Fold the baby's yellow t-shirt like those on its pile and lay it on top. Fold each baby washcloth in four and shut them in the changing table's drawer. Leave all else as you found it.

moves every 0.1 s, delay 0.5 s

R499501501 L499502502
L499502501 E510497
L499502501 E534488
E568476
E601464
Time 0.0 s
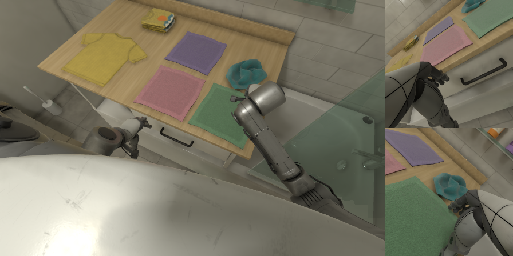C564 R556653350500600500527500596104t509490633i525612635m507613635r489613631e587639258 L449665318500600500474500404104t509510633i525388635m506387635r489387631e364576310 E516564

E623456
R500502502 E630454
E619458
E592468
hold
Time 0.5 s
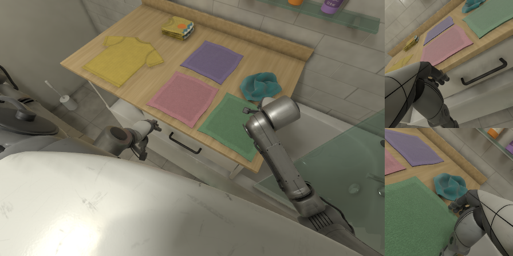C561 R573654339500600500541500591104t509490633i525612635m507613635r489613631e589640244 L462666325500600500459500409104t509510633i525388635m506387635r489387631e377576330 E525561

hold
hold
hold
hold
hold
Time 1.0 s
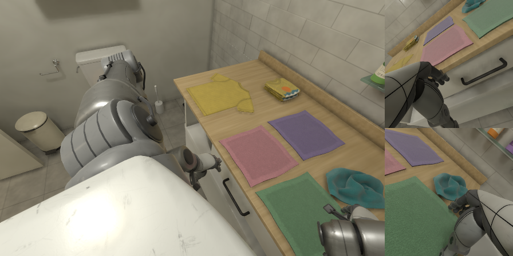C548 R621658276500600500587500550104t509490633i525612635m507613635r489613631e578644188 L522669328500600500414500450104t509510633i525388635m506387635r489387631e456580382 E560549

hold
E497498
E478490
E447478
E411464
E382453
E366447
E366447
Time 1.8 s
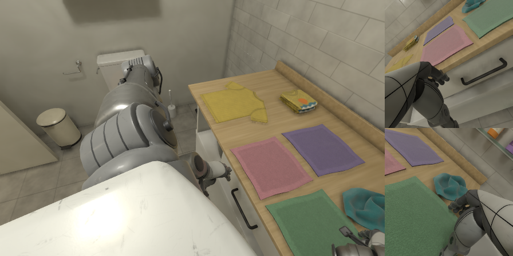C547 R622658272500600500588500548104t509490633i525612635m507613635r489613631e577644186 L525670328500600500412500452104t509510633i525388635m506387635r489387631e460580383 E562548

E383453
E415466
hold
hold
hold
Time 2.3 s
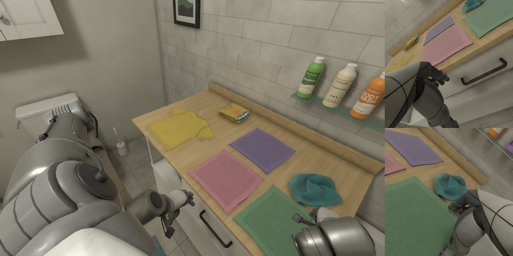C538 R594661317500600500560500580104t509490633i525612635m507613635r489613631e589647220 L483673327500600500440500420104t509510633i525388635m506387635r489387631e402584351 E537538

hold
hold
hold
hold
R499500501 L499500501
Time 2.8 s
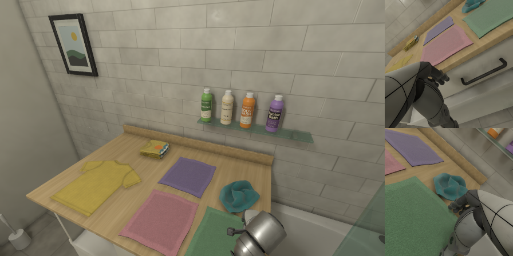C528 R550665347500600500522500598104t509490633i525612635m507613635r489613631e585651257 L444676310500600500479500402104t509510633i525388635m506387635r489387631e360587297 E513528

R499495501e505494493 L499495501e501498500
R499487502e505485493 L499487502e502490500
R499479502e505478494 L499479502e501483500
R499474501e504477496 L499474501e500480499
R499475501e504478496 L499475501e500480500
R499479501e505479494 L499480501e502483500
R499482502e505479493 L500483501e502486500
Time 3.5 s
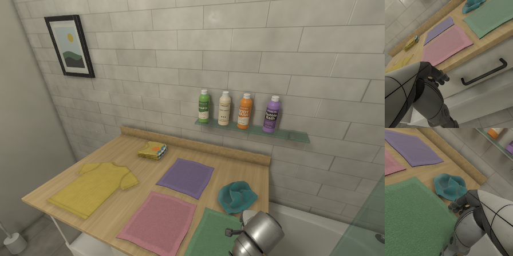C528 R549664347500600500521500598104t509490633i525612635m507613635r489613631e585651258 L443676309500600500479500402104t509510633i525388635m506387635r489387631e360587296 E512528

R499480502e505479493 L500481501e502485500
R499480502e505479493 L499480501e502484500
R500485501e506480491 L499485501e503486501
R500493501e506486489 L499493502e503494501
hold
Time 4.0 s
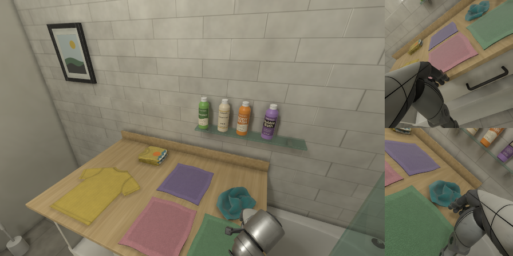C528 R548663348500600500521500598104t509490633i525612635m507613635r489613631e585650259 L443675310500600500480500402104t509510633i525388635m506387635r489387631e359586296 E512528

hold
hold
L499502501
hold
B500502500
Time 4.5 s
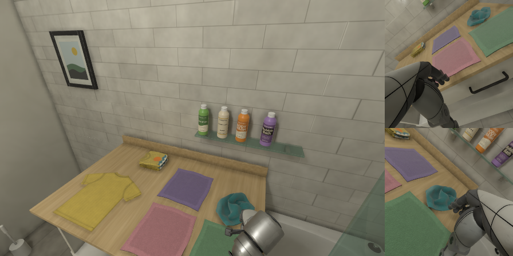C528 R549664348500600500521500598104t509490633i525612635m507613635r489613631e585651258 L443676310500600500480500402104t509510633i525388635m506387635r489387631e359587297 E512528

B501507499
B501513498
B502519497
B502525497
B503533495
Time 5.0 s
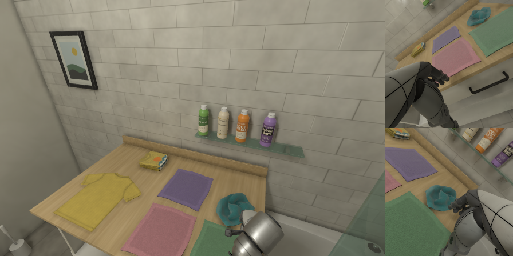C528 R549665348500600500521500598104t509490633i525612635m507613635r489613631e585651258 L443677310500600500480500402104t509510633i525388635m506387635r489387631e360587296 E512528

B503539494
B504543494
B504546495
B504550494
B504555493
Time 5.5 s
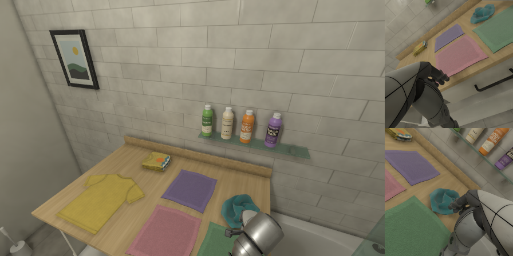C528 R549665346500600500521500598104t509490633i525612635m507613635r489613631e588651254 L444677308500600500480500402104t509510633i525388635m506387635r489387631e362587292 E512528

B505559492
R497501501 B506563492
B506566492
B506570492
B506571491
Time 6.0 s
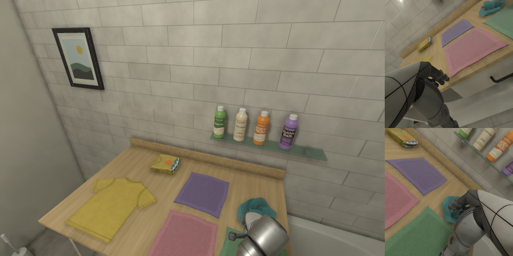C528 R551665344500600500521500598104t509490633i525612635m507613635r489613631e591651251 L446677306500600500479500402104t509510633i525388635m506387635r489387631e365589291 E512528

B506572490
B506573490
B507575491
B507575491
B507573490
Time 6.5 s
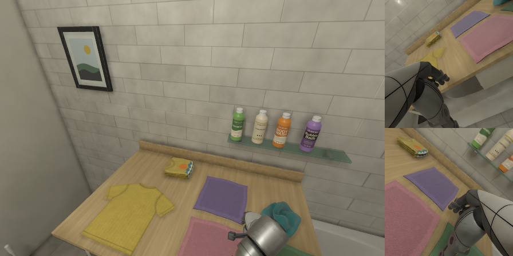C528 R551665344500600500521500598104t509490633i525612635m507613635r489613631e593651250 L446677305500600500479500402104t509510633i525388635m506387635r489387631e366589290 E512528

B506572490
B506571491
B506569491
B506567491
B506564492
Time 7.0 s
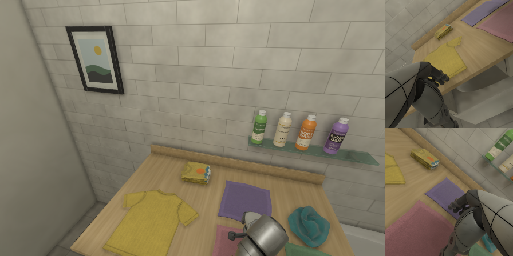C528 R551665344500600500521500598104t509490633i525612635m507613635r489613631e593651250 L446677305500600500479500402104t509510633i525388635m506387635r489387631e367589290 E512528

B505561493
B504556493
B504551493
B504546494
B504542494
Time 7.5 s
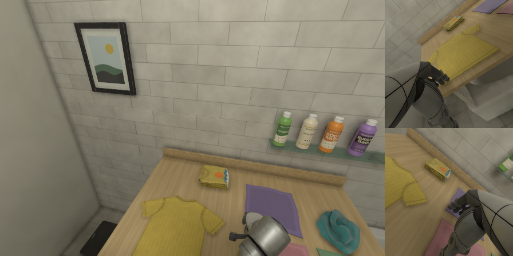C529 R555665342501600500521500598104t509490633i525612635m507613635r489613631e599650246 L450677303501600500480500402104t509510633i525388635m506387635r489387631e373589287 E512528

B503537495
B503532496
B502526497
B502520497
B501514498
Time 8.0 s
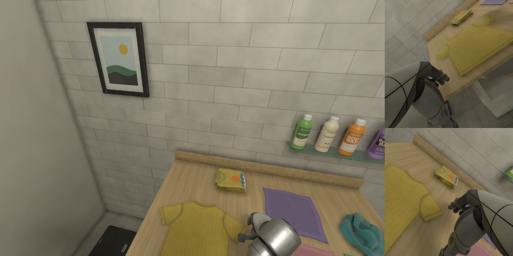C529 R559664342500600500521500598104t509490633i525612635m507613635r489613631e602650245 L454676304499600500479500402104t509510633i525388635m506387635r489387631e375593292 E512528

B501507499
hold
L503501499
hold
hold
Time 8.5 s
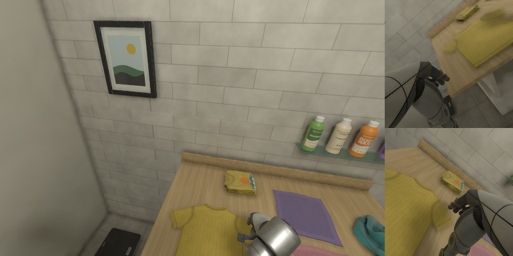C529 R560664342500600500521500598104t509490633i525612635m507613635r489613631e603650245 L454676303500600500479500402104t509510633i525388635m506387635r489387631e376593292 E512528

hold
R500500499 L501500498500500500500 E499502
E490518
E476546
E462575
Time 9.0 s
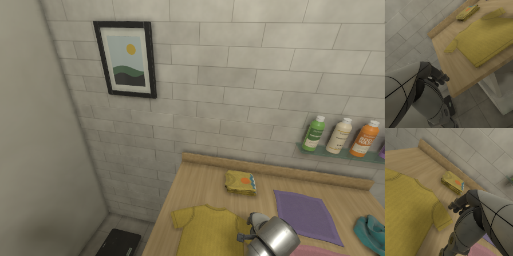C529 R559664342500600500521500598104t509490633i525612635m507613635r489613631e601650246 L454676304500600500479500402104t509510633i525388635m506387635r489387631e374593292 E512528

E456589
L503501500 E461579
E474552
hold
hold
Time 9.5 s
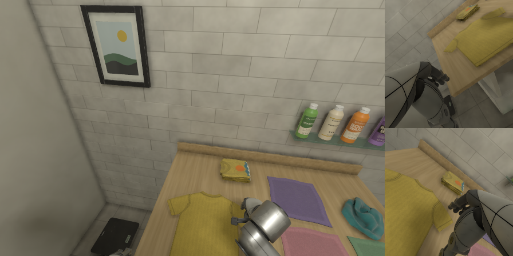C534 R553662345500600500516500599104t509490633i525612635m507613635r489613631e600648251 L450674301500600500484499401104t509510633i525388635m506387635r489387631e371590286 E509533

R502501499
hold
hold
hold
R503503503500496500500r500498500 L510500505500504500500t500498501i500502501m500502500r500502500
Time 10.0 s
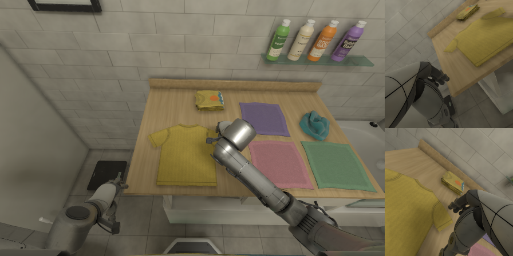C552 R534656354500600500500500600104t509490633i525612635m507613635r489613631e595642269 L439668294500600499500499400104t509510633i525388635m506387635r489387631e364584266 E500552

R505504506500492500500t500506501i500497501m500498500r500496500 L517500511500507500500t500495501i500503501r500504500
R507505509500489500500t500501500i500499500m500499500r500499500 L522500515501510500500t500499500i500501500m500501500r500501500
R507506509500488501500t500503500i500496500m500496500r500497500 L524500516501510500500t500497500i500502500m500504500r500503500
R507506509500487501500t500502500i500498500m500495500r500497500 L525500517501511500500t500498500m500505500r500504500
R507506509500487500500t501505500m500495500r500495500 L526500517500512500500t501496500i500499499m500505500r500505500e498483512
R507507509500486500500m500495500r500496500 L527500517500513499500t501496500m500504500r500504500e499482513
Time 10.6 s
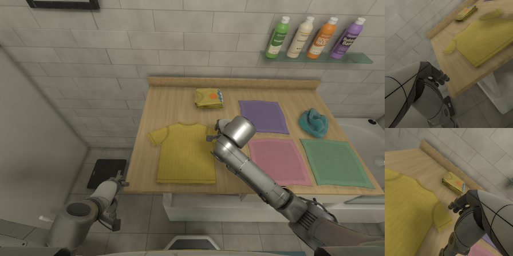C552 R534656355500600500496500600104t509490633i525612635m507613635r489612631e596642270 L441668295500600499497499400104t509509633i525389635m506388635r489388631e364584267 E500552

R507507510500485501500t501504500i500502498m500495500r500495500 L528500517500513499500t501496500i500498498m500504500r500504500e501484512
R507508511500484501500i500504498m500499500r500498500 L530500517501514499500t500498500i500496498m500501500r500502500e501486511
R507508511500484501500t500510501i500503499m500498500r500498500 L532500517501514500500t500490501i500497499m500503500r500502500e502487513
R507509510500484501500t500502500i501509498 L532501516500514500500t500499500i501491498m500502500e502487513
R507509510500483500500t500503500i501506498m500495500r500495500 L533500515500515499500t500497500i501494498m500505500r500505500e503486513
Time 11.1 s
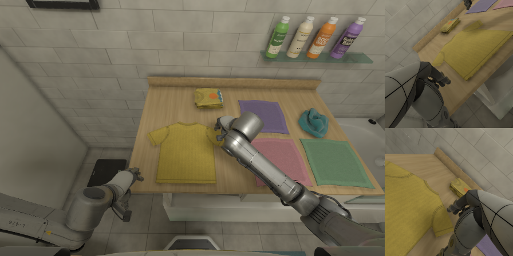C552 R537658360501600500474500597092t510497634i524603637m506606635r489606631e604638273 L451668304499600499477499403092t510503634i524397637m506394635r489394631e368586277 E500552

R506510510500482500500t500502500i501501498m500495500r500495500 L534500514500516499500t500499499i501499498m500505500r500505500e504486513
R506509511500482501500i500495499m500495500r500495500 L535500513500516499500i500505499m500505500r500505500e505486514
R507510511500483501500t501503500i500495499m500495500r500495500 L536500511500516499500t501497500i500505498m500505500r500505500e507488514
R506511510500483501500t501504500i500494499m500495500r500495500 L537501509501517499500t501495500i500506499m500505500r500505500e508489514
R505511510500483500500t500503500i500492500m500495500r500495500 L537503509501518500500t501495500i500507500m500505500r500505500
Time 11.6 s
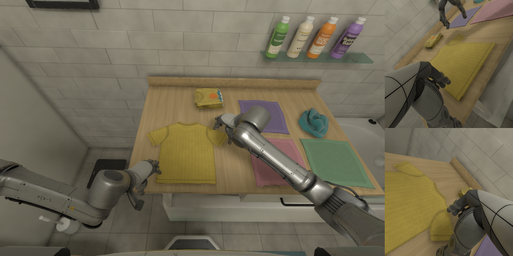C552 R539662365500600500448500585084t511503634i525605637m506602635r489602631e612631277 L466668312499600500454499411084t511497634i524395637m506398635r489397631e376586291 E500552

R505511510500483500500t501504500i500490500m500495500r500495500 L537504508500518500500t501496500i500509500m500505500r500505500
R505511510500483501500i500490500m500495500r500495500 L536506508500518500500t501496500i500510500m500505500r500505500
R505511509500483501500t501504500i500491500m500495500r500495500 L536507508500518499500t501495500i500510500m500505500r500505500
R505511509500484500500i500497500m500495500r500495500 L535509508500518499500i500505500m500505500r500505500
R504512509500484500500t501505500i500496500m500495500r500495500 L535510507499518499500t501496500i500505500m500505500r500505500e515490513
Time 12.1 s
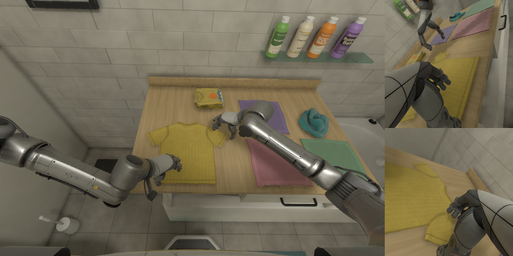C552 R541667371500600500424500565072t512508634i525598636m506594635r489594631e619623285 L483668318500600500429500429071t512492634i525402635m506407635r489406631e388584306 E500552

R503512508500485501500i500495500m500495500r500495500 L534511506500517500500t501496500i500505500m500505500r500505500e517490513
R504512508500485501500t501505500m500495500r500495500 L533511506500516500500t501496500i500505500m500505500r500505500e518493511
R503512507500486500500t501504500i500495500m500495500r500495500 L532512505500515500500t501496500i500504500m500505500r500505500e516495509
R503511506500487500500t501504500i500495500m500495500r500495500 L531511505500515499500t501496500i500504500m500505500r500505500
R502510506500487500500t501504500m500496500 L529511505500514499500t501496500
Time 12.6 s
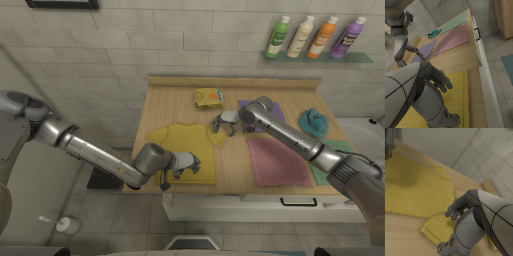C552 R543672376500600500408500540057t512513634i525586636m506586635r489586631e619615294 L500671322500600500410500455055t513486634i525415636m506414635r489414631e403581319 E500552

R502510505500488500500t501504500i500496500m500496500r500496500 L527511505500513500500t501496501i500504500m500504500r500504500
R502510505500489500500t501505500 L526510504500512500500
R503509505500490500500t501505500 L523509503500511500500t501496500
R502506503t500501500i500499500 L515506501500507500500t500494499i500504499m500502499
Rt500506499i500496499m500498500 Lt501490498i500506499m500503499
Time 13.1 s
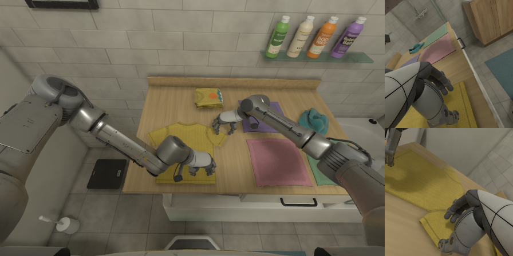C552 R544678380500600500401500516042t513519634i525578636m506578635r489578631e614612301 L516677325500600500402500482041t514480634i525422636m506422635r489422631e423578328 E500552

Rt500501500i500500499m501500500 Lt500499500i500499500m500499500
Rt500501500i500501500m501500500
Rm500501500 Lm500498501
hold
R502502499500499500500 L503502500
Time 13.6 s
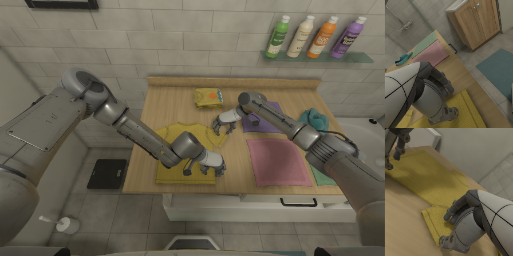C552 R544682382499600500400499500034t514525634i525574636m506575635r489575631e606610307 L525681327500600500400500500030t515473634i525427635m506426635r489425631e438576332 E500552

R503502499
L503501499
L502501499
hold
hold
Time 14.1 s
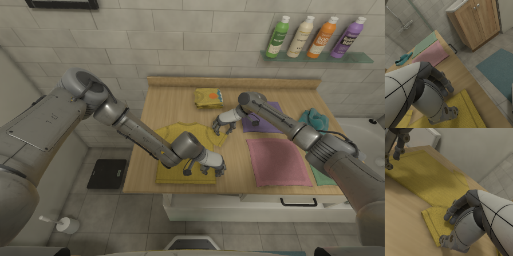C552 R544681382500600500400500500032t515527634i525575636m507575635r489575631e607610307 L525681327500600500400500500031t515473634i525425635m506425635r489425631e438576332 E500552

R501503499 L501502499
R501505499 L501504499
R501508499 L501507499
R501509500 L502509499
R501510500 L501510499
R501509500 L501510499
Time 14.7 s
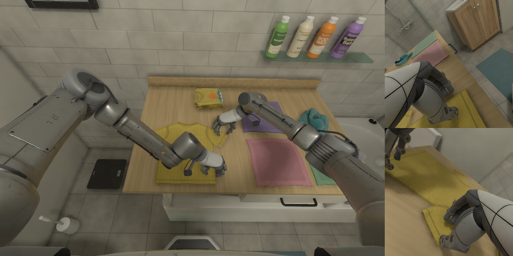C552 R545682382500600500400500500032t515527634i525575636m507575635r489575631e607610308 L526681327500600500400500500031t515473634i525425635m506425635r489425631e439577332 E500552

R501508499 L501508499
R500506499 L501506499
hold
R501504499
hold
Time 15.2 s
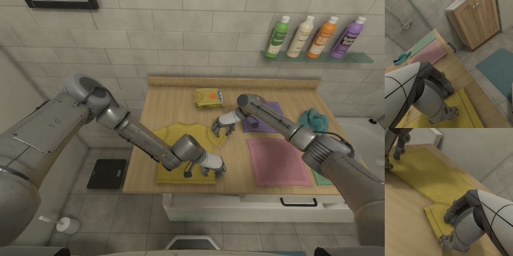C552 R544685382500600500400500500032t515527634i525575636m507575635r489575631e605611308 L526685327500600500400500500031t515473634i525425635m506425635r489425631e439580331 E500552

Rt500501500i500501500 Lt500501500
Rt500502500i500499500m500499500r500498500 Lt500499500i500501500m500502500r500501500
R500504499500500501500t500503500i500498500r500496500 L500502500500500499500t500497500m500501500r500504500
R500504499500500502500t501511498i500494499m500498500r500494500 L499502500500500498500t501489498i500505499m500503499r500505500
R499504499500500502500t502521494i499489497m500495498 Lt502479494i499511497m500505498r500505500
R499504499t503530489i498484494m500491497r500497500 L499502499t503471489i498516495m500509497
R499503499t502525490i498485495m500491497r500497500 L500502499t502474489i498515495m500509497r500502500
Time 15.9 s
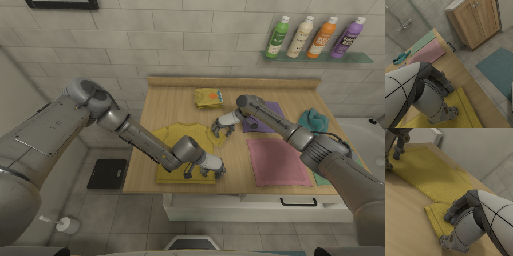C552 R544686383500600500400500500032t515526634i525574635m506574635r489575631e604611308 L526687327500600500400500500031t515473634i525425635m506425635r489425631e439582331 E500552

R499501499t500516494i499489497m500494499 L499501499t500484493i499510497m500507498r500503500
R498501499t500516493i499488496m500496499r500497500 L499500499t500488495i499511496m500505499r500503500
Rt501518492i499486496m500496500r500496500 L499500499t500488495i499513496m500504500r500504500
R499502500t501517492m500496499r500496500 L499501500t500489495m500505499r500504500
R499502500t501518492i498485495m500495500r500496500 L499501500t500487494i499515495m500505498r500504500
